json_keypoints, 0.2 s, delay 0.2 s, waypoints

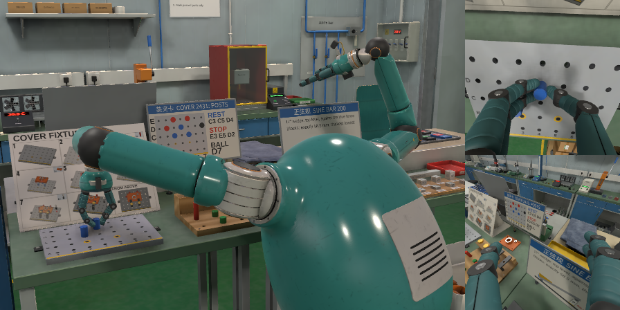R 405 -424 403, 88 21 -42, 28 -96 11, 126, tips 0 -75 146, 12 74 147, -12 74 147. L 614 285 42, 0 6 -100, -33 -94 -5, 10, tips 0 14 145, 12 -13 146, -12 -14 146. Base. Camera -642 956 547, 70 -67 -23, -70 -72 -1
{"right": {"points": [299.1, -449.1, 452.9, 385.1, -354.1, 395.3, 425.4, -493.7, 410.7], "thumb": [0.0, -74.9, 145.6], "index": [11.5, 73.6, 146.7], "middle": [-11.5, 73.6, 146.7]}, "left": {"points": [614.9, 278.0, 161.6, 609.5, 270.7, 41.0, 619.4, 298.7, 42.6], "thumb": [0.0, 13.6, 144.8], "index": [11.5, -12.5, 145.8], "middle": [-11.5, -14.1, 146.0]}, "base": [0.0, 0.0, 0.000]}

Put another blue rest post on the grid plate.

{"right": {"points": [298.4, -449.5, 452.9, 384.4, -354.6, 395.2, 424.8, -494.2, 410.7]}, "left": {"points": [614.5, 279.1, 158.9, 609.6, 270.9, 38.4, 619.2, 298.4, 39.7], "thumb": [0.0, 14.6, 144.8], "index": [11.5, -13.6, 145.8], "middle": [-11.5, -15.1, 146.0]}, "base": [0.0, -0.2, 0.000]}
